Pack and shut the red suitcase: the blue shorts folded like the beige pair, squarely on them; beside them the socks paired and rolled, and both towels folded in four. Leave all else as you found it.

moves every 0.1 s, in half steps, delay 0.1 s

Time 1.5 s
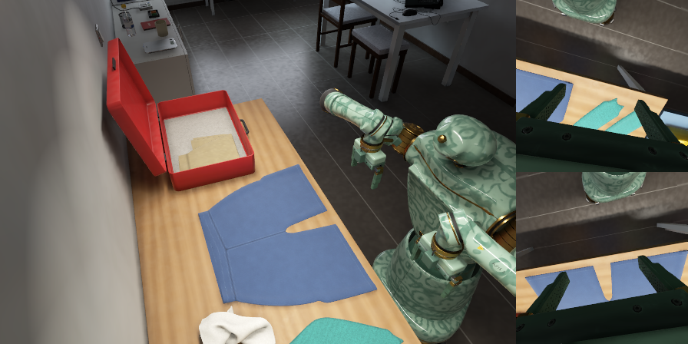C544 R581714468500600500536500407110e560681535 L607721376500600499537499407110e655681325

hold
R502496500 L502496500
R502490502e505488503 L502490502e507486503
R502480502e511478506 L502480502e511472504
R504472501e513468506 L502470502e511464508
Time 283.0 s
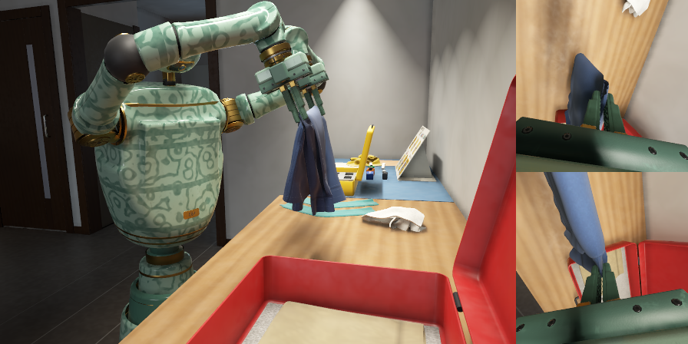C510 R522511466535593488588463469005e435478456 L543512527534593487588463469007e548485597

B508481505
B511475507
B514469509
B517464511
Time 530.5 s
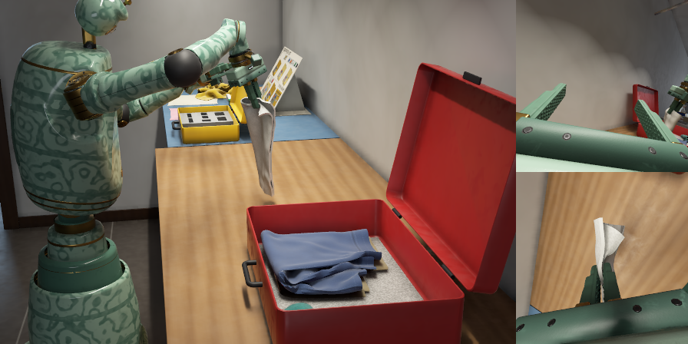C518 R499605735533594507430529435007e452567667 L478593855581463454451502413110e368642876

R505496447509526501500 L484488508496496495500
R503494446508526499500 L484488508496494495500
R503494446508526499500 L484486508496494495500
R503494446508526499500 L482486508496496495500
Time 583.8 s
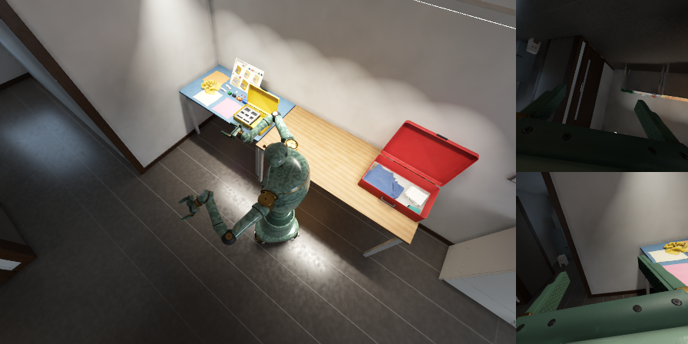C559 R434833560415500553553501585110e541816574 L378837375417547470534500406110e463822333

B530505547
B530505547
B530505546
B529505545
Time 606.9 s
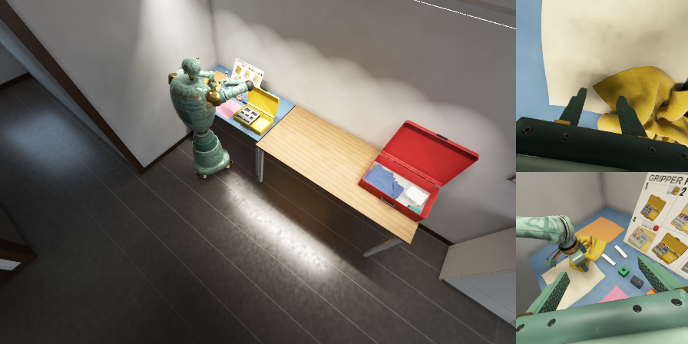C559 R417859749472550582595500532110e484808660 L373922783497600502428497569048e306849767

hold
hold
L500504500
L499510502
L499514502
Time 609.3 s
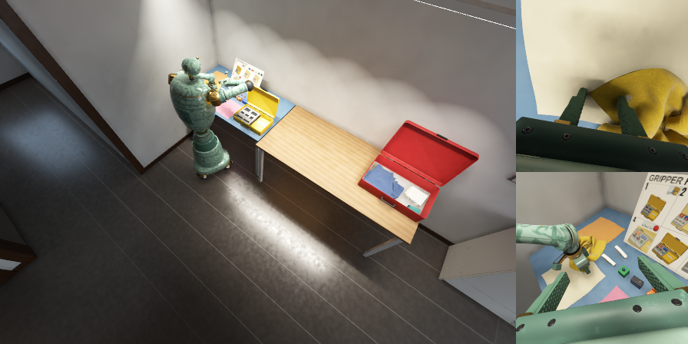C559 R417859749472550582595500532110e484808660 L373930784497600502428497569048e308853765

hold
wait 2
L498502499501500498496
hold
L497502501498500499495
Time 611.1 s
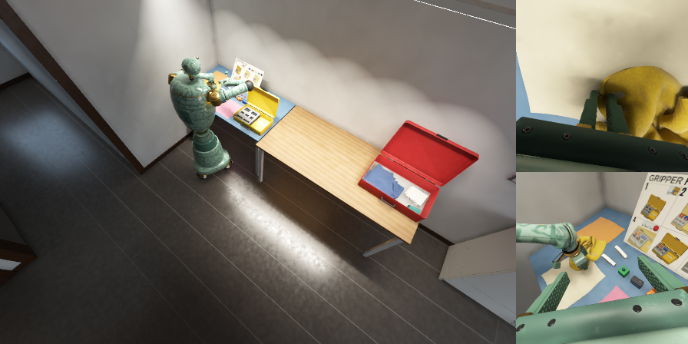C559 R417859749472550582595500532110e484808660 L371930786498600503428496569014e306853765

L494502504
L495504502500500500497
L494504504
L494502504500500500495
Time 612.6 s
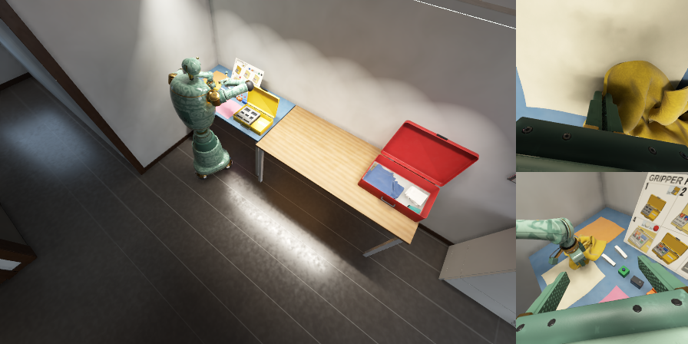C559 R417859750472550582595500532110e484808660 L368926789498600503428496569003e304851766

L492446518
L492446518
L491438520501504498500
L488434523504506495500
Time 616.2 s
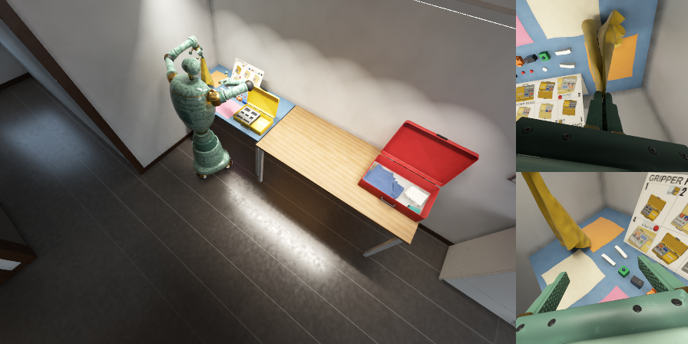C559 R417859749472550582595500532110e484808660 L356836811522593530450484585003e283814768

hold
hold
hold
hold
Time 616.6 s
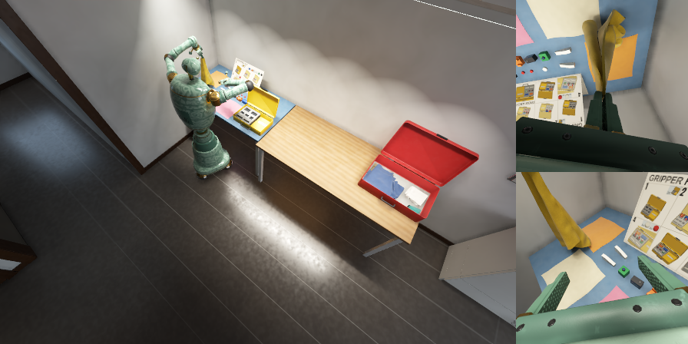C559 R417859749472550582595500532110e484808660 L356836811522593530450484585003e283814768

hold
hold
hold
hold
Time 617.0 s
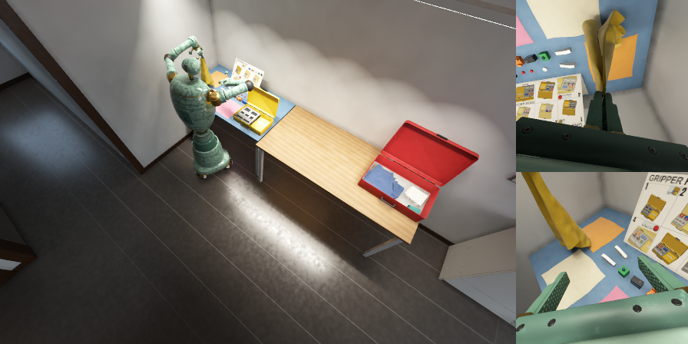C559 R417859749472550582595500532110e484808660 L356836811522593530450484585003e283814768

hold
hold
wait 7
R499492497e498492499 L501490498e499488497
R499482497e496484498 L499480497e500478496
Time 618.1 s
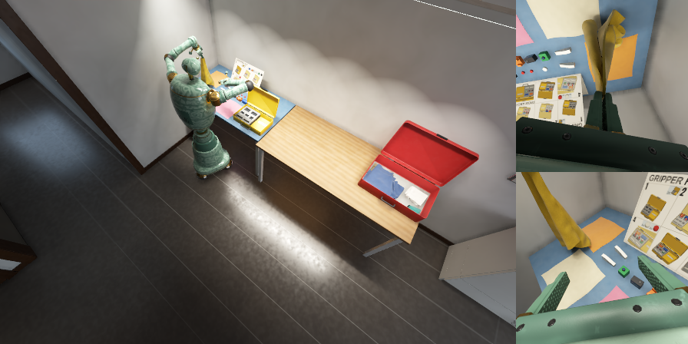C559 R417859749472550582595500532110e484808660 L356836811522593530450484585003e283814768

R499472497e495474496 L499472497e500470496
R499466497e495466496 L499466497e502466494
R500458500e494456493 L498456499e503460493
R500448500e492448492 L498448499e501454492
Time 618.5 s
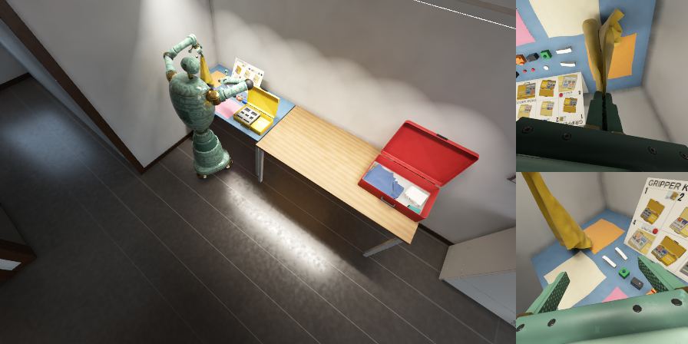C559 R417854749472550582595500532110e483803659 L356830811522593530450484585003e283808767

R499446497e492444492 L499446497e501450492
R499450497e492448494 L499450497e503450493
R500454500e493450495 L500454500e501452494
R500456500e493452495 L500456500e501456494
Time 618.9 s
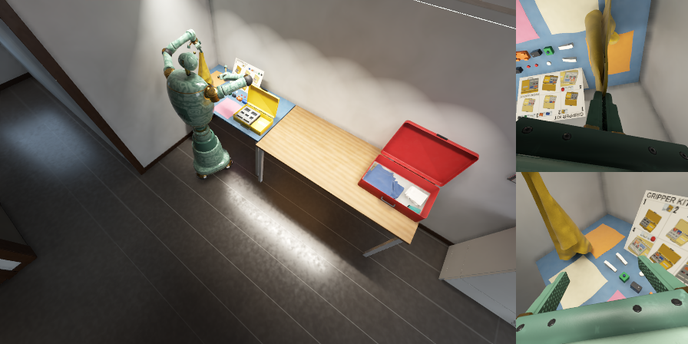C559 R417842749472550582595500532110e482791657 L356819810522593530450484585003e284797765

R500460500e495458496 L500458500e500458496
R501460498e495456496 L499460497e500460496
R499456497e494452498 L501456498e500456496
R498454499e494452498 L501454498e502454494
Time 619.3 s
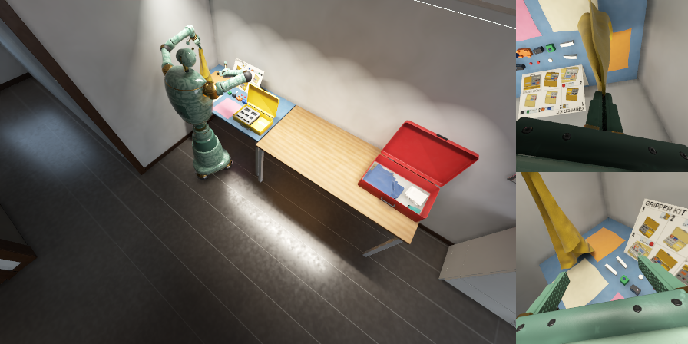C559 R417834749472550582595500532110e480781656 L356810811522593530450484585003e284788764

R500454500e494452498 L500454500e502454496
R500454500e494450498 L500454500e500454496
R501454498e494450498 L500454500e500454496
R501452498e494448498 L498450499e502452496
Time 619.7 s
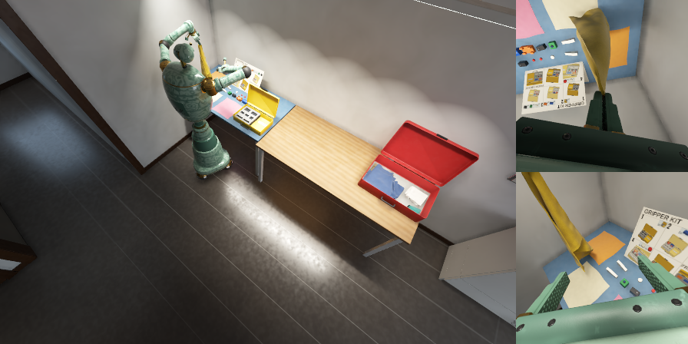C559 R417824749472550582595500532110e479771656 L356800811522593530450484585003e285778763

R500452500e494450498 L499450497e502452496
R498456499e496456498 L501456498e502458496
R499460497e496458498 L500460500e501460498
R500458500e496456498 L500458500e499458497
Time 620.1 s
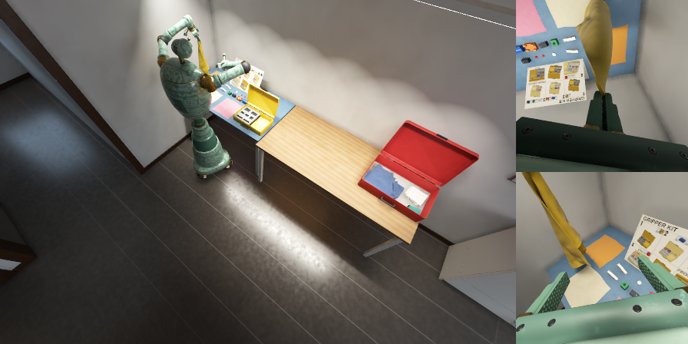C559 R417814749472550582595500532110e478760655 L356790811522593530450484585003e285768762

R500460500e496456498 L501460498e501458498
R501462498e496458498 L501460498e501462498
R501462498e498460499 L498462499e501464498
R500458500e498458499 L498460499e499460497
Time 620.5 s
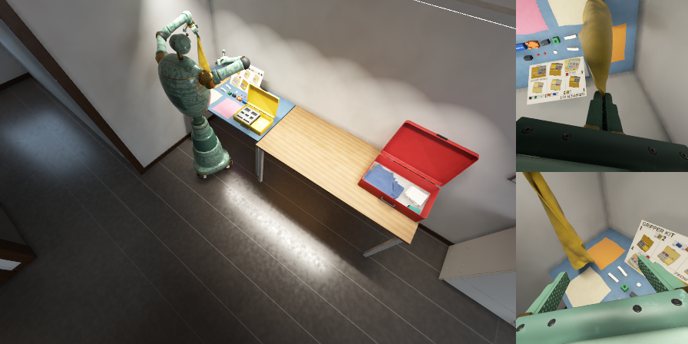C559 R417806749472550582595500532110e477751655 L356782811522593530450484585003e286759762

R498456499e497454501 L500456500e501456498
R498458499e497454501 L501456498e501456498
R500460500e497458501 L501460498e499458497
R501470498e499466502 L498468499e498466499
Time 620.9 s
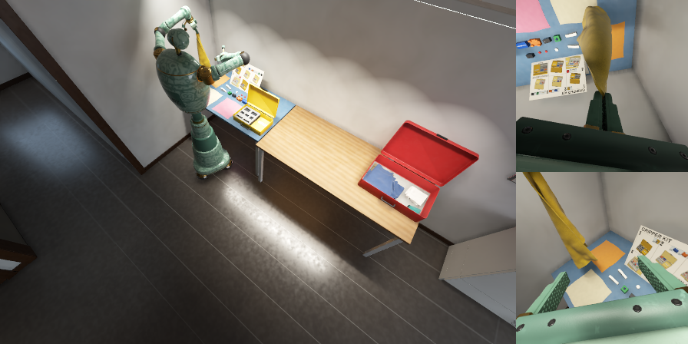C559 R417796749472550582595500532110e477741655 L356773811522593530450484585003e286750762

R501478498e499474502 L498476499e498476499
R500486500e499484502 L500486500e498486499
Re500496500
hold
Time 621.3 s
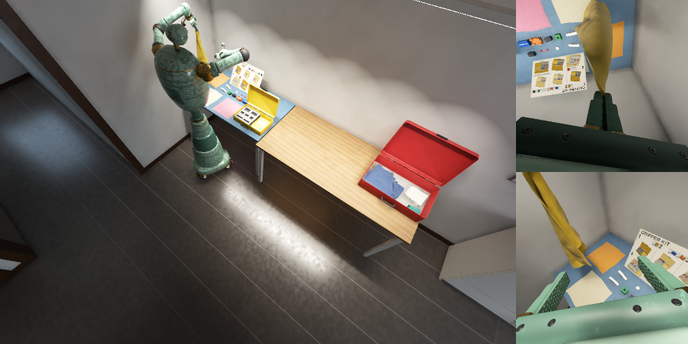C559 R417792749472550582595500532110e477736655 L356768811522593530450484585003e286745761

hold
hold
L499498497
L499498497
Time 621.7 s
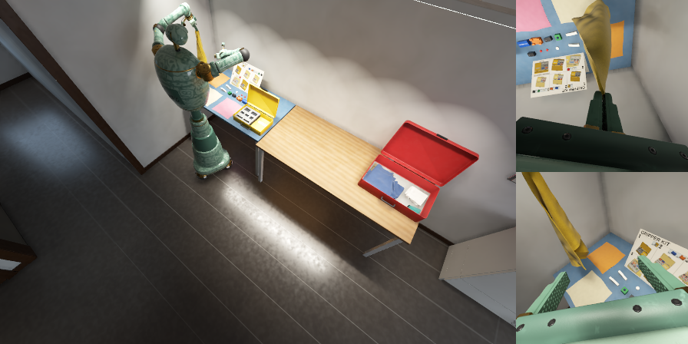C559 R417792750472550582595500532110e477736655 L356768811522593530450484585003e286745761

hold
hold
hold
hold
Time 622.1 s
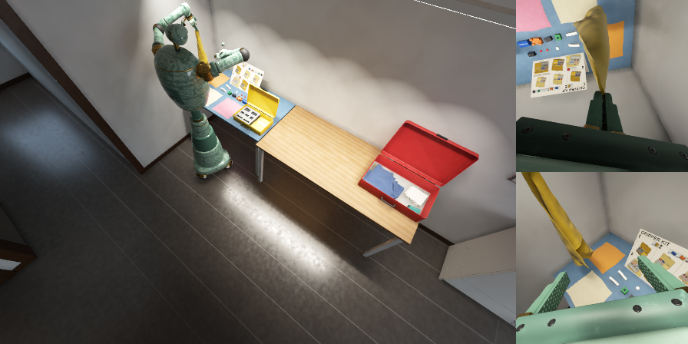C559 R417792750472550582595500532110e477736655 L356768811522593530450484585003e286745761

hold
hold
hold
hold
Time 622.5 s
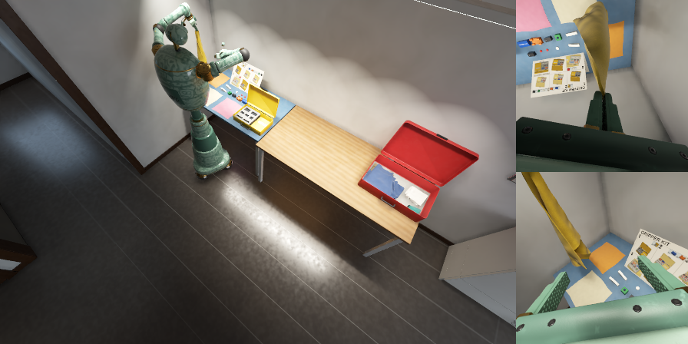C559 R417792750472550582595500532110e477736655 L356768811522593530450484585003e286745761

hold
hold
hold
hold
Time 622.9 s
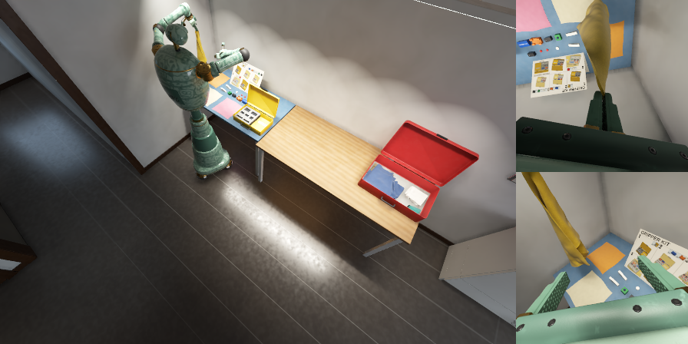C559 R417792750472550582595500532110e477736655 L356768811522593530450484585003e286745761

hold
hold
hold
hold
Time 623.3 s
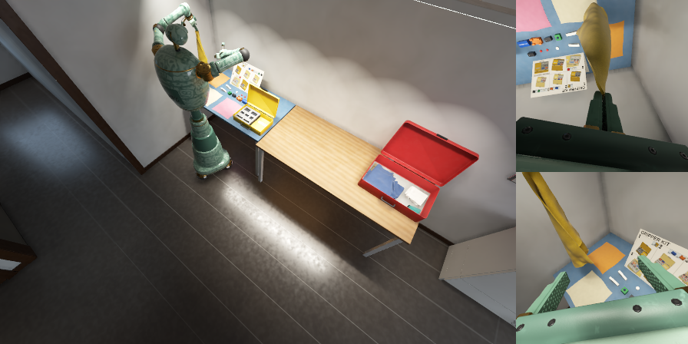C559 R417792750472550582595500532110e477736655 L356768811522593530450484585003e286745761

hold
hold
hold
hold
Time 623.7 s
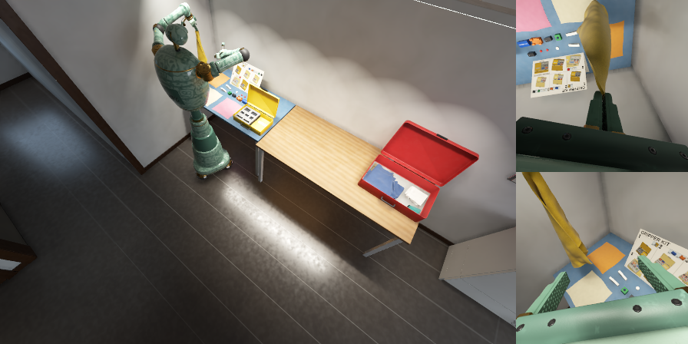C559 R417792750472550582595500532110e477736655 L356768811522593530450484585003e286745761

hold
hold
hold
hold
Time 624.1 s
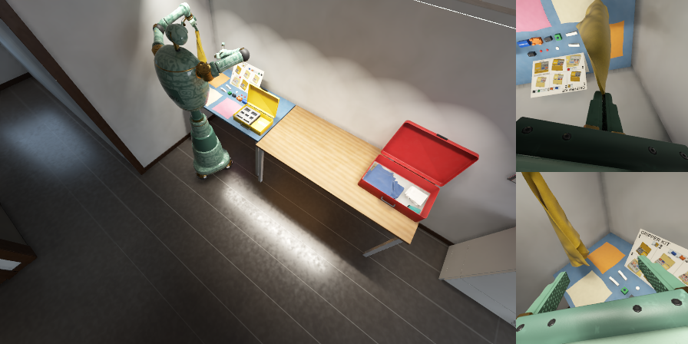C559 R417792750472550582595500532110e477736655 L356768811522593530450484585003e286745761

hold
hold
hold
hold
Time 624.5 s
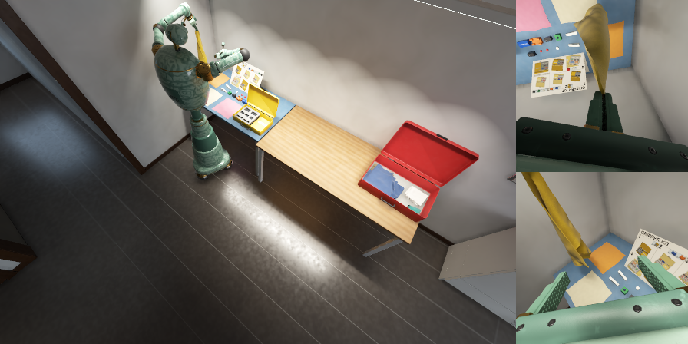C559 R417792750472550582595500532110e477736655 L356768811522593530450484585003e286745761

hold
hold
hold
hold
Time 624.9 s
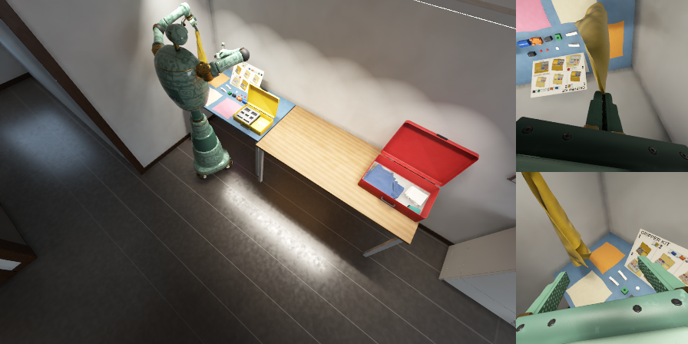C559 R417792750472550582595500532110e477736655 L356768811522593530450484585003e286745761

hold
hold
hold
hold
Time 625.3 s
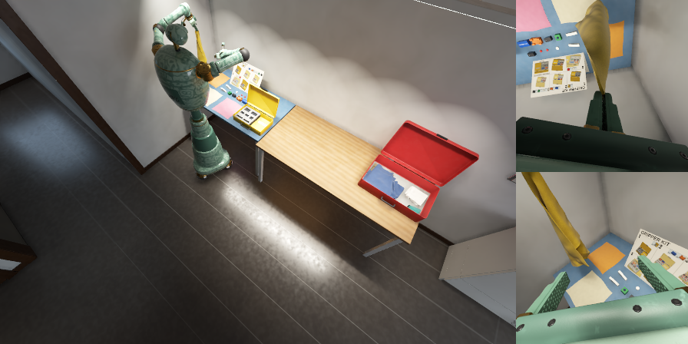C559 R417792750472550582595500532110e477736655 L356768811522593530450484585003e286745761

hold
hold
hold
hold
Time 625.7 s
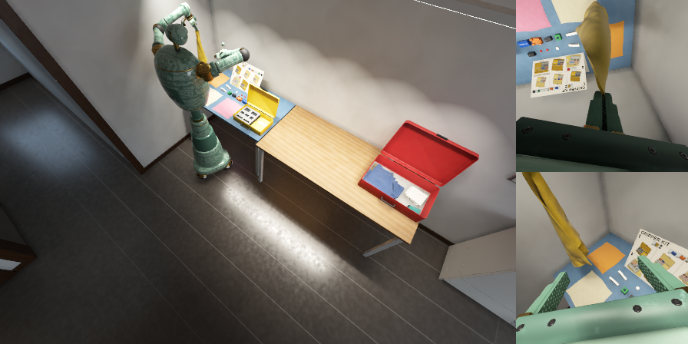C559 R417792750472550582595500532110e477736655 L356768811522593530450484585003e286745761

hold
hold
hold
hold
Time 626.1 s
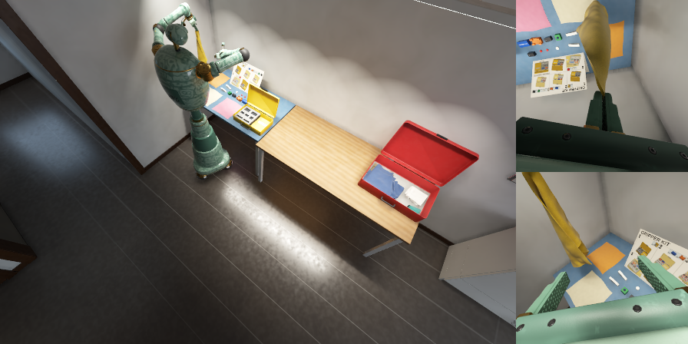C559 R417792750472550582595500532110e477736655 L356768811522593530450484585003e286744761

hold
hold
hold
hold
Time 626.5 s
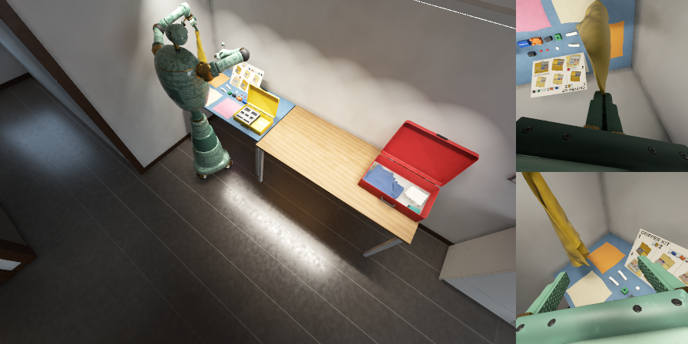C559 R417792750472550582595500532110e477736655 L356768811522593530450484585003e286744761

hold
hold
hold
hold
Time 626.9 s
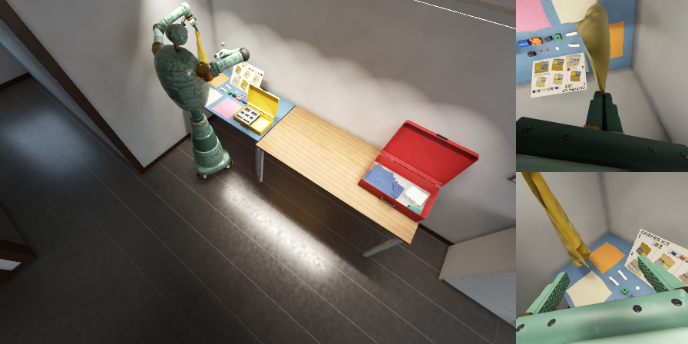C559 R417792750472550582595500532110e477736655 L356768811522593530450484585003e286744761

hold
hold
hold
hold
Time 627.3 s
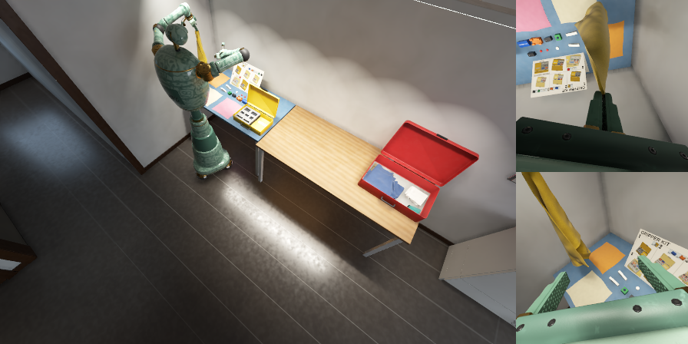C559 R417792750472550582595500532110e477736655 L356768811522593530450484585003e286745761

hold
hold
hold
hold
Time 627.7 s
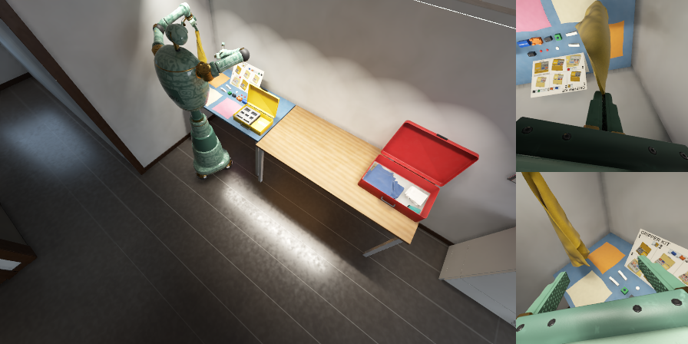C559 R417792750472550582595500532110e477736655 L356768811522593530450484585003e286744761

hold
hold
hold
hold
L507494490501510503500
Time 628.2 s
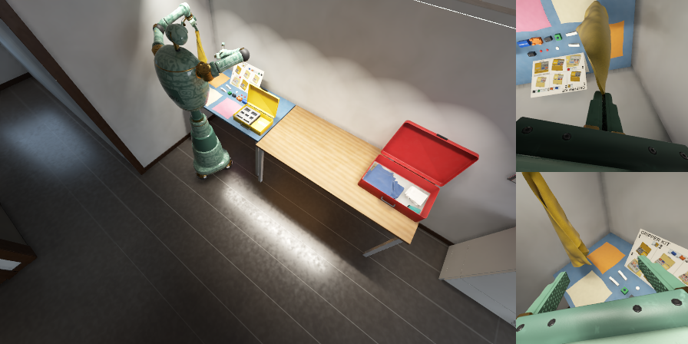C559 R417792750472550582595500532110e477736655 L356768811522593530450484585003e286744761

L515488480504520506500
L518486477505522509500
L518488477505522509500
L518488477505522509500
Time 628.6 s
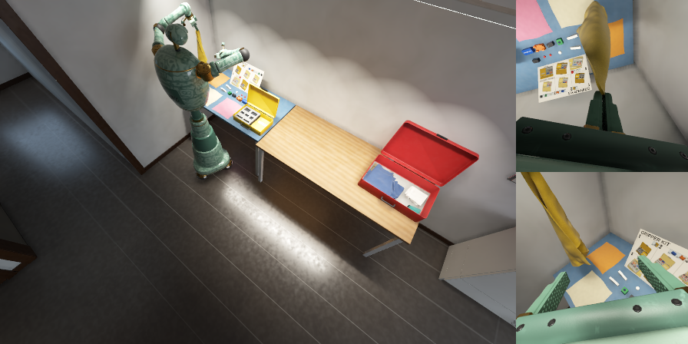C559 R417792750472550582595500532110e477736655 L358766808522593530460481590003e287744762

L518486479505522509500
L518486479503522508500
L518488477504522506500
L518488477506522507500
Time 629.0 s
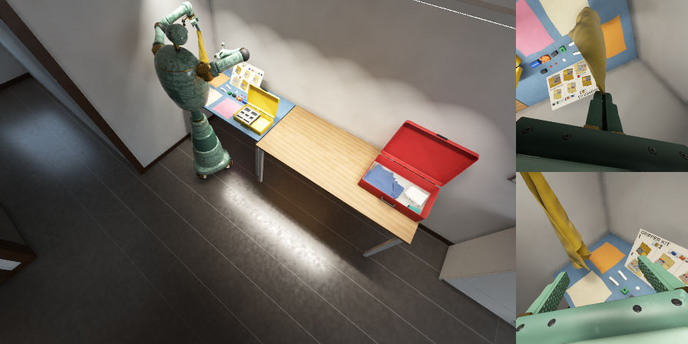C559 R417792750472550582595500532110e477736655 L362764804521593529476476594003e290742762

L518488477505522509500
L518486477505522509500
L518486479505522509500
L516488478503522508500
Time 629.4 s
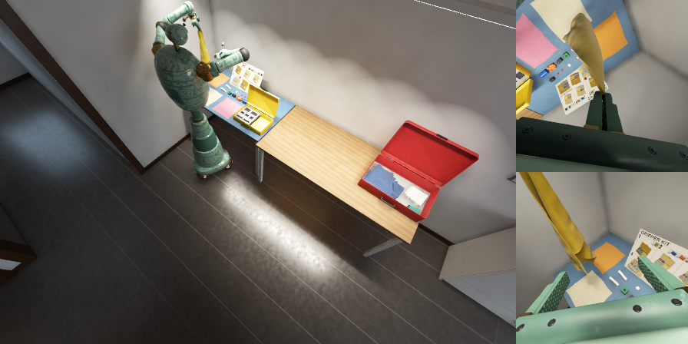C559 R417792750472550582595500532110e477736655 L367761799520593529493471596003e293740762

L517488477504522506500
L518488479506522507500
L518488479505522509500
L518488477505522509500
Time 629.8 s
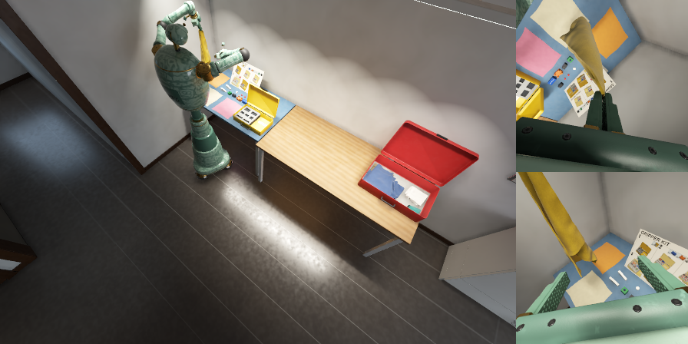C559 R417792750472550582595500532110e477736655 L370759795520594529511468594003e297739762

L518486477505522509500
L518488477505522509500
L518488479504522506500
L516486478504522506500
